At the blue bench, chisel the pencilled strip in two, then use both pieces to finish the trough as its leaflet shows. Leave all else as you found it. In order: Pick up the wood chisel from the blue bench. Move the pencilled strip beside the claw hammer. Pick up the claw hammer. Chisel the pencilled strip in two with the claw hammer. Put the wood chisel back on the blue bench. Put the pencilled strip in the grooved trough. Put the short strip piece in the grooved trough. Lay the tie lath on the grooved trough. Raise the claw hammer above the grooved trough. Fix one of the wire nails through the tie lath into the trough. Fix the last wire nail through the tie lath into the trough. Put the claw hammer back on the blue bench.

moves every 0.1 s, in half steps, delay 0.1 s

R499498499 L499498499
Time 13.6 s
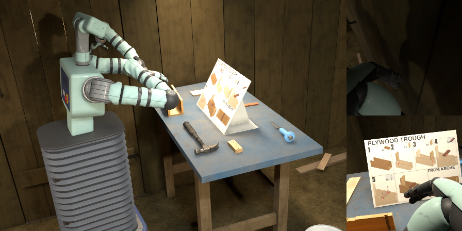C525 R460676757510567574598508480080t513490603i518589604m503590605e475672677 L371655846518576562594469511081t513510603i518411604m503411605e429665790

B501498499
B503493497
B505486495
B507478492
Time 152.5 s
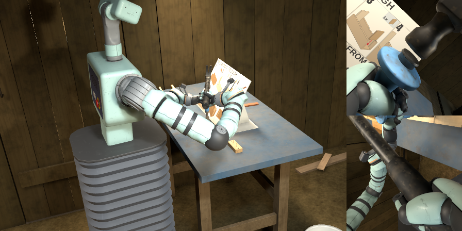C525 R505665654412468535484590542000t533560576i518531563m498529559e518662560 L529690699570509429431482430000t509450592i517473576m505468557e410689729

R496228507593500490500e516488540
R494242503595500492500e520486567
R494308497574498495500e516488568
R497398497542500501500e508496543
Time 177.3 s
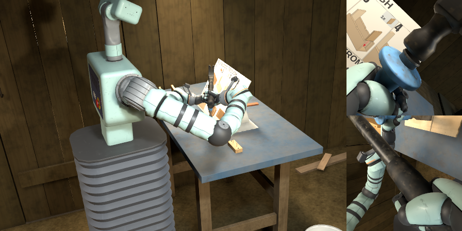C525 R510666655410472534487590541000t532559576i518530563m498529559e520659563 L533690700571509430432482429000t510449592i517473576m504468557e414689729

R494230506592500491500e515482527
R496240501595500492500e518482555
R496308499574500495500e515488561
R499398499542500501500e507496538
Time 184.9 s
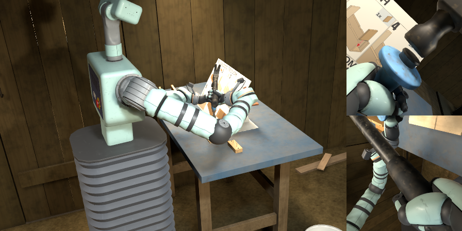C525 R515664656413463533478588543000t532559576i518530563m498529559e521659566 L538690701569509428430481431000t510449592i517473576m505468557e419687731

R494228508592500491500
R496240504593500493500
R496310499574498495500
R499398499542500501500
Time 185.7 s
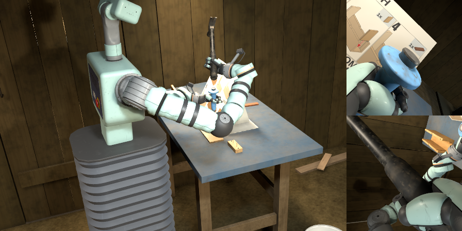C525 R514632657412456517482565573000t533559576i518531563m498529559e522657569 L537690701569508428430481431000t510449592i517473576m505468557e419687731

R496552496482498495500
R494314506567498491500
R494230508593500490500e516480534
R494240503593500493500e516478560
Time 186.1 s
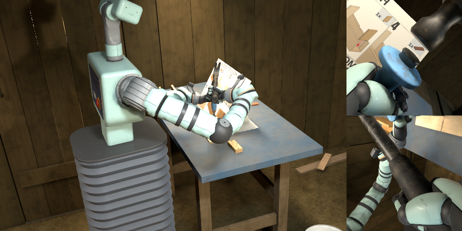C525 R515647657412459525480578559000t534559576i519531563m499528561e522657566 L538690701569509428430482431000t510449592i517473576m505468557e419687731

R494308500574498498500e513482562
R499398499542500501500e505490540
R503578497480502503500e488522476
R501744496419502503500e476540429
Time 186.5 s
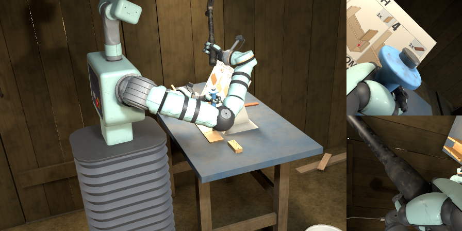C525 R514606656410456504483542589000t533559576i518531563m498529559e525652577 L537690701569508428430481431000t510449592i517473576m505468557e419687731

R500818492392500504500e477534442
R499784490402500503500e488518481
R496552496485500496500e499500496
R494314506565500490500e510486507
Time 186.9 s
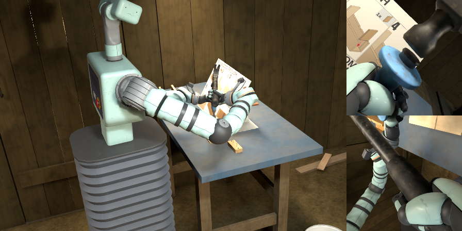C525 R515664656413463533478588543000t533559576i518530563m498529559e521659566 L538690701569509428430481431000t510449592i517473576m505468557e419687731

R493228507592500491500e518476533
R494242503593500493500e519474560
R494308500574498495500e515480564
R499396499541498499500e506490541
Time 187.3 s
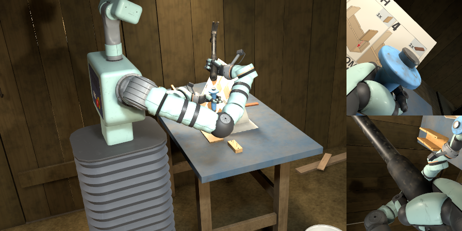C525 R514618657411456511483555581000t533559576i519531562m498529559e524654572 L537690701569509428430482431000t510449592i517473576m505468557e419687731

R501578499480502503500
R500746497421502504500
R500820492392502504500
R500782489404500501500
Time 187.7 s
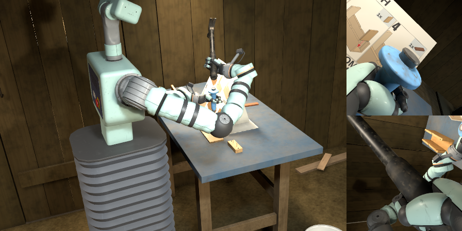C525 R514632657412456517482566573000t533559576i518531563m498529559e522657569 L537690701569508428430481431000t510449592i517473576m505468557e419687731

R496550496483500497500
R493332504558500491500
R493336504555498491500
R496432499528498495500
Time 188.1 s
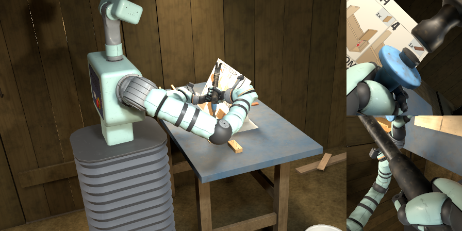C525 R515648656413459527480579558000t534559576i519531563m499528561e521658566 L538690701569509428430482431000t510449592i517473576m505468557e419687731

R497488497
Rt498505497
R500484500511502497500
R496424501530504493500
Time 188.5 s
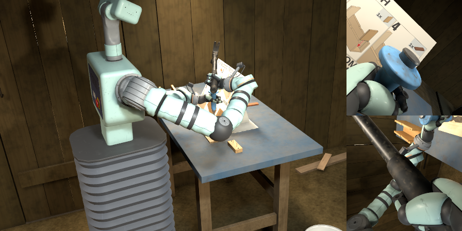C525 R514640656412458522481574565000t533559576i519531562m498529560e522657567 L537690701569508428430481431000t510449592i517473576m505468557e419687731

R491358503550506488500
R490330504561508485500
R490360501551508487500
R494538500492506494500
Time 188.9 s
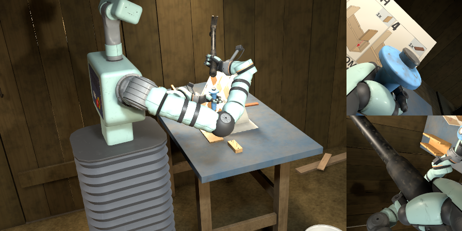C525 R514615657410459514488555583000t533559577i519531563m498529559e524653571 L538690701569509428430481431000t510449592i517473576m505468557e419687731

R500730497426504502500
R502820493392502504500
R499784490401500501500
R496550496485498496500
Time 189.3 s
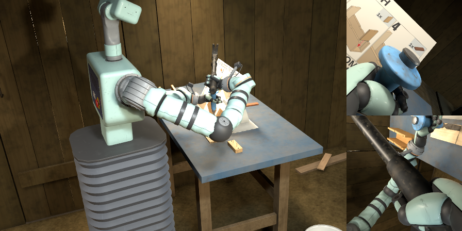C525 R514652657411468532489584553000t533559577i519531563m498529560e522657564 L537690701569508428430482431000t510449592i517473576m505468557e419687731

R496314504564500491500
R494228506592500491500
R494240503593500493500
R496308499574498495500
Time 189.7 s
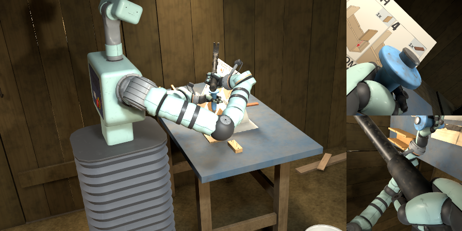C525 R514632657410465525491572569000t533559577i519531563m498529560e523654566 L538690701569509428430481431000t510449592i517473576m505468557e419687731

R499398499542500498500
R501576499480502503500
R501744496421502504500
R500818492394500505500
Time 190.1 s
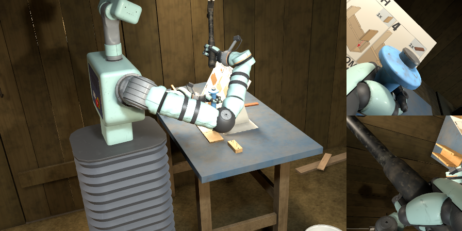C525 R513616657409462517492555583000t533558577i518530563m498529559e524653570 L537690701569508428430481431000t510449592i517473576m505468557e419687731

R497780491402500503500
R496548499483500494500
R494316506564500491500e507488502
R494228506592500491500e514482526
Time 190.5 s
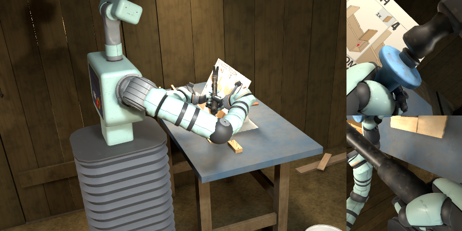C525 R514662657411471535488589544000t533559577i518530562m498529559e521657564 L538690701569509428430482431000t510449592i517473576m505468557e419687731

R496238501593500493500e518482553
R496308499574498495500e513486557
R499398499542500498500e507494538 L497502500499500499500
R501576499480502503500e489518477 L500502500
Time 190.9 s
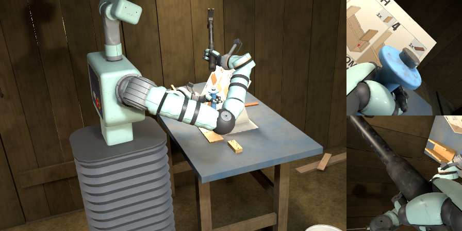C525 R513610657409462514492551585000t533558577i518531562m498529559e525652572 L537690701569509428430482431000t510449592i517473576m505468557e419687731

R501744496421502504500e477532439
R500818492392500504500e481526454
R499780490404500501500e493514493
R496550496485500496500
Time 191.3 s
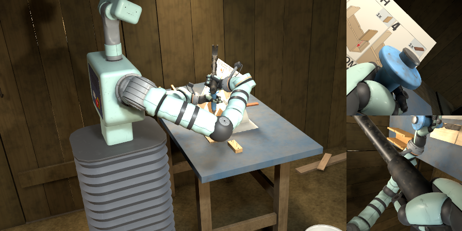C525 R514652657411468532489584553000t533558577i519531563m498528560e522656564 L538690701569508428430482431000t510449592i517473576m505468557e419687731

R494314506564500491500
R494230506591500490500
R494240503593498493500
R496310499572498497500
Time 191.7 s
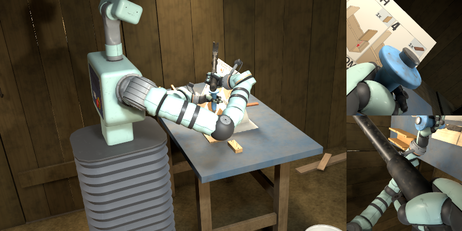C525 R514632657410465525491572569000t533559577i519531563m498529560e523654565 L538690701569509428430482431000t510449592i517473576m505468557e419687731

R500398500541500499500
R501576499480502503500
R500744497421502504500
R500818492392502504500
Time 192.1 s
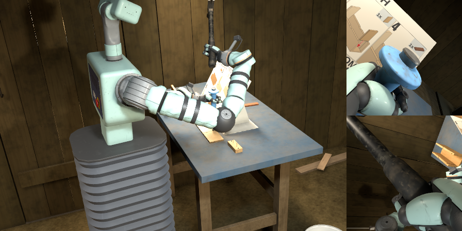C525 R513616657409462517492555583000t533559577i518530563m498529559e524653570 L537690701569508428430482431000t510449592i517473576m505468557e419687731

R499782490401500501500
R496548496485498496500
R494314506565500492500e506490503
R496228507592500491500e514482526
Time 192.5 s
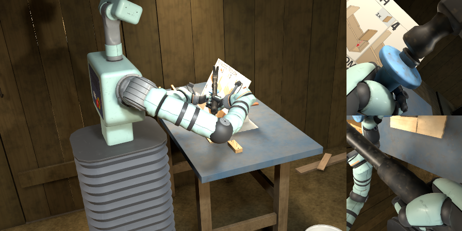C525 R514662656411471535488589543000t533559577i518530562m498529559e521657564 L538690701569509428430482431000t510449592i517473576m505468557e419687731

R496240501595500492500e516482551
R496308499574500495500e513488557
R499398499541500499500e507496538
R501578499480500503500e489520477
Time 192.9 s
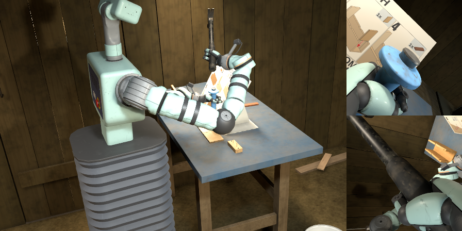C525 R513610657409462514492551586000t533558577i519531562m498529559e525651572 L537690701569508428430482431000t510449592i517473576m505468557e419687731

R500744497421502504500e478530437
R499816493392502504500e479526453
R499780490404500501500e490514493
R496548496485498496500e500498500
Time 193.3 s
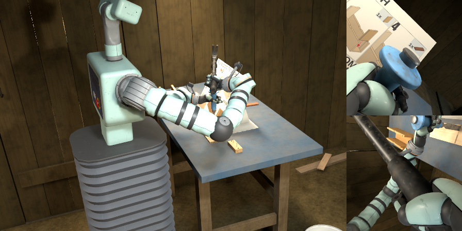C525 R514652657411468532489584553000t534558577i519531563m498528560e522656564 L538690701569509428430482431000t510449592i517473576m505468557e419687731

R493314504564500491500e508486500
R494230506591500490500e515480524
R496240501593500493500e518482553
R496308499575498497500e513486557
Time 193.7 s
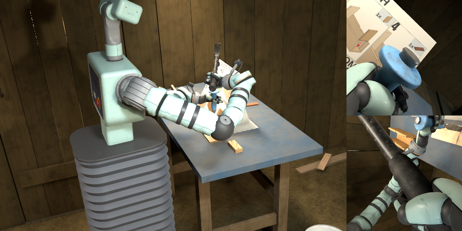C525 R514632657410465525491572569000t534558577i519531562m498529560e523654566 L538690701569509428430482431000t510449592i517473576m505468557e419687731

R499400499541500499500e507494538
R501578499479502501500e489520480
R500744497421502504500e478532437
R500816492394502505500e482526453
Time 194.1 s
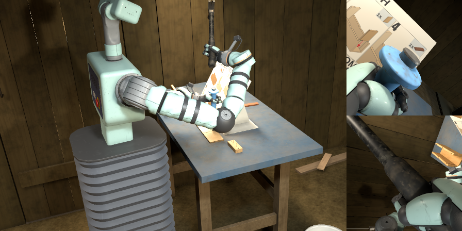C525 R513616657409462517492556583000t533558577i518531562m498529559e524653570 L537690701569508428430482431000t510449592i517473576m505468557e419687731

R499782490404500501500e492514494
R496552496483498494500e501498501
R494332506558500491500e507486499
R494334503555500494500e508486506
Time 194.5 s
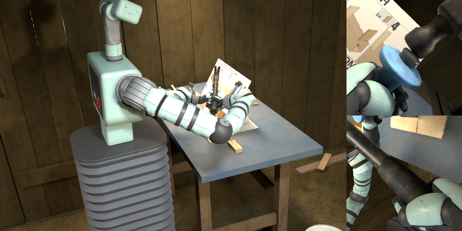C525 R514662656411471535488589544000t533558577i518530562m498529559e521657564 L538690701569509428430482431000t510449592i517473576m505468557e419687731

R494428497e503496506
Re499506504
R501498499
R500484500511500497500
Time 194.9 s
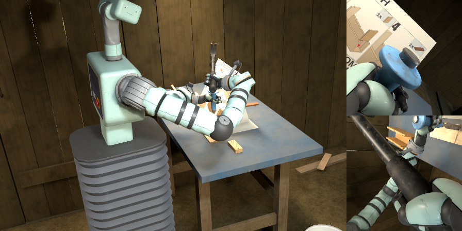C525 R513641657410466528490578561000t533559577i519531563m498529560e522655564 L537690701569508428430482431000t510449592i517473576m505468557e419687731

R497424503528496492500
R496356504547494485500
R496328504557494481500
R497362503548492484500
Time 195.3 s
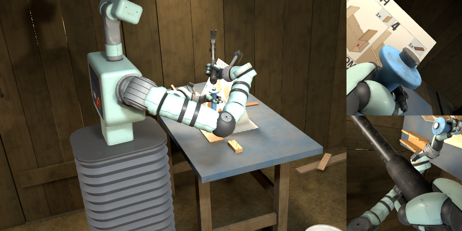C525 R514625657408467521492569572000t533559577i519531563m498529560e525651567 L538690701569509428430482431000t510449592i517473576m505468557e419687731

R499540501489494494500
R499732499424500502500
R502820493392502504500
R500784489404500501500
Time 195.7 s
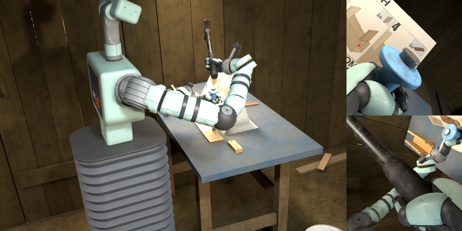C525 R513634658406473521492576564000t533558577i518531563m498529559e526649568 L537690701569508428430482431000t510449592i517473576m505468557e419687731

R496550496485500496500
R494316503562500492500
R494230503589500491500t498507494i500499491e513472507
R496240501592500491500e512476533
